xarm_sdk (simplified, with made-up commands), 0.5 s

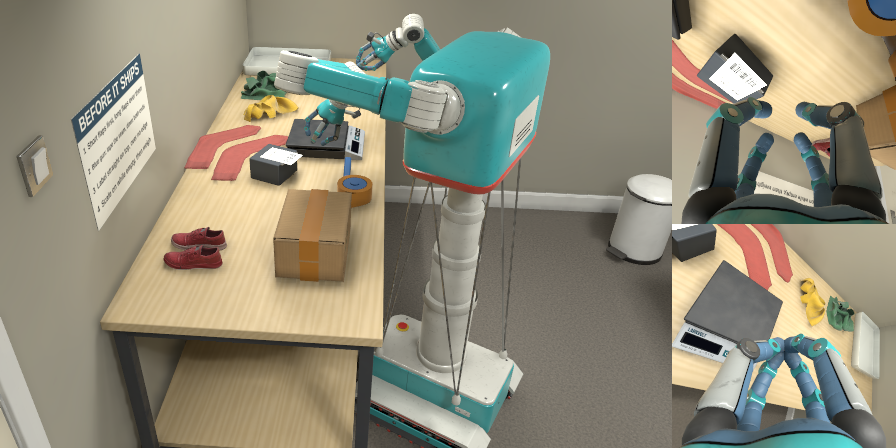R 504 -251 297, 75 20 -63, 26 -97 1, 1, tips 0 -7 123, 8 0 122, 0 8 122, -8 0 122. L 445 104 188, 42 22 -88, -86 -20 -46, 36, tips 0 25 123, 25 0 123, 0 -25 123, -24 0 123. Base. Camera -483 1493 997, 44 -71 -56, -85 -53 1
right.set_servo_cartesian([503.8, -250.5, 296.9, 179.5, -51.1, 15.4])
right.set_gripper_position(9)
right.move_thumb(0.0, -7.1, 122.7)
right.move_index(7.7, 0.0, 122.1)
right.move_middle(0.0, 7.6, 122.3)
right.move_ring(-7.9, 0.0, 122.1)
left.set_servo_cartesian([444.6, 104.3, 187.9, -152.2, 5.9, -73.8])
left.set_gripper_position(245)
left.move_thumb(0.0, 24.8, 123.0)
left.move_index(24.9, 0.0, 122.9)
left.move_middle(0.0, -25.0, 122.9)
left.move_ring(-24.3, 0.0, 123.0)
base.move(0.0, 0.0, 0.0)

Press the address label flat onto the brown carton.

right.set_servo_cartesian([503.6, -250.6, 296.6, 179.5, -51.1, 15.4])
right.set_gripper_position(0)
right.move_thumb(0.0, -3.8, 121.0)
right.move_index(4.2, 0.0, 120.1)
right.move_middle(0.0, 3.7, 120.2)
right.move_ring(-4.4, 0.0, 120.4)
left.set_servo_cartesian([466.2, 113.0, 146.9, -132.3, -16.8, -63.0])
left.set_gripper_position(232)
left.move_thumb(0.0, 24.2, 123.8)
left.move_index(24.4, 0.0, 123.2)
left.move_middle(0.0, -24.5, 123.1)
left.move_ring(-24.4, 0.0, 122.8)
